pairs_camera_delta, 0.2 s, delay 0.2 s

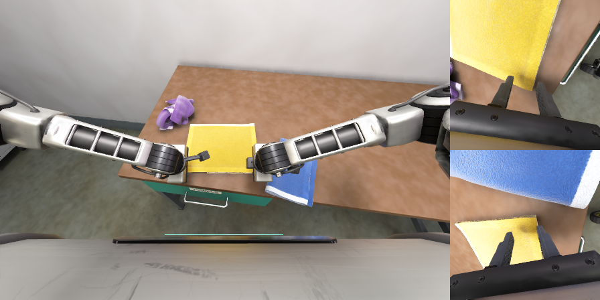R 111 58 548, 0 19 98, 0 98 -19, 42. L -141 61 546, 0 20 98, 0 98 -20, 42. Base. Head 0 58. Camera 1338, 0 -53 -85

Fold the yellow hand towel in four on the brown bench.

R: position x=+0 y=+3 z=-9 rotation rx=-2.8 ry=+0.0 rz=+0.0 | L: position x=+1 y=+3 z=-9 rotation rx=-2.7 ry=+0.0 rz=+0.0 | head pan=-0.1 tilt=-0.1
